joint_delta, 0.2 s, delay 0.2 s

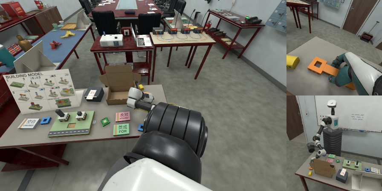R joints -7 40 79 4 -94 150, 248 -623 18, 19 -28 -94, -84 -55 0, 25, tips 15 27 125, 24 67 126, 6 67 126, -10 40 66, -21 39 60. Torso joints 426. Base. Head -65 48. Camera 25 -73 730, 29 -60 -74, -90 -43 0

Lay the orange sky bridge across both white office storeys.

R496504508507498503482t504534484i498483493m499486493r500500496l501500497 B500500500
